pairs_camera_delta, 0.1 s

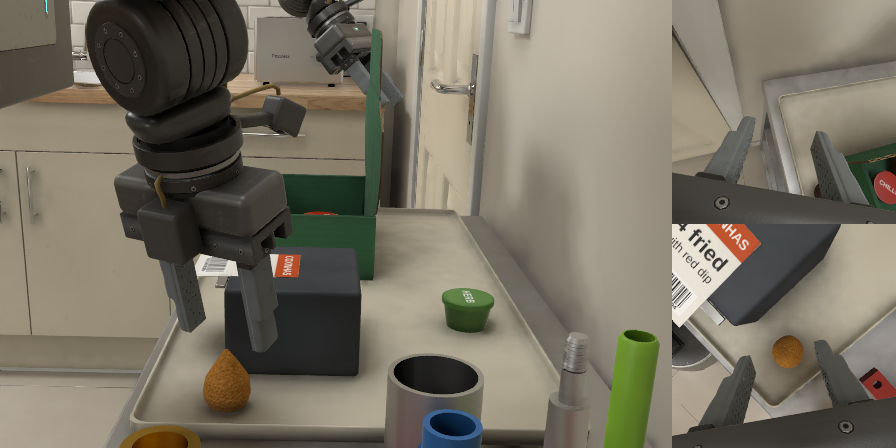R -81 72 567, 10 87 48, 87 16 -46, 55. L 74 -186 1132, 59 80 -5, -40 24 -88, 52. Base. Camera 1147, 3 -96 -27

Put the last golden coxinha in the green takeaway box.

R: position x=-1 y=+28 z=+8 rotation rx=+0.0 ry=+0.0 rz=+0.0 grip=-3 | L: position x=+0 y=+0 z=+0 | base forward=+0 left=+0 turn_left=+0.0
